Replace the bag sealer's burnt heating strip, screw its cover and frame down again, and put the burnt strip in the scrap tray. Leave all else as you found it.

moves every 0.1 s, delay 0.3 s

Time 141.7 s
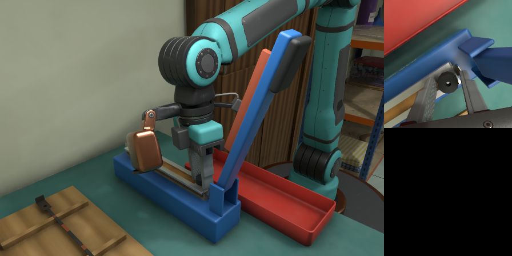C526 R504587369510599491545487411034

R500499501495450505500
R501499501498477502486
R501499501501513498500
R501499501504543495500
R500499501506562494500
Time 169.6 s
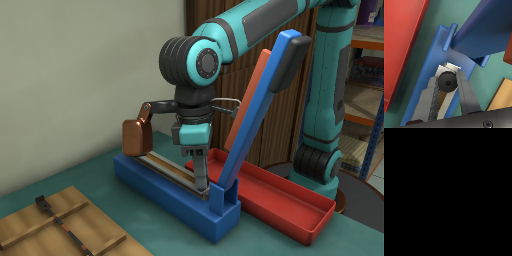C526 R504587369510599491487492401025

hold
R501499501497477502510
R501499501495454504500
R500499501493436506500
R500498501492430507500
R500498501492428507500
R501499501492428507500
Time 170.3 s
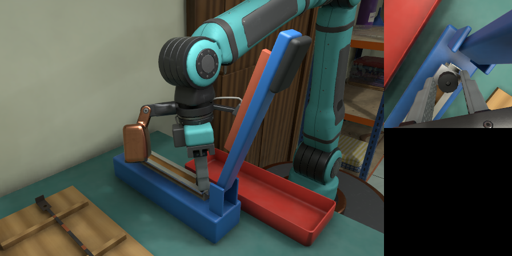C526 R504587369510599491516490402035

R501499500492428507500
R501499500493431506500
R500499500495450504500
R500499501498476502485
R500499501501513499500
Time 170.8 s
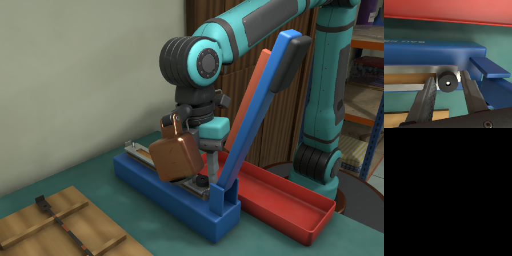C526 R504587369510599490593488464035

R501499501504543496500
R501499501506562494500
R501499501507570493500
R501499501507572492492
R501498501507570492500
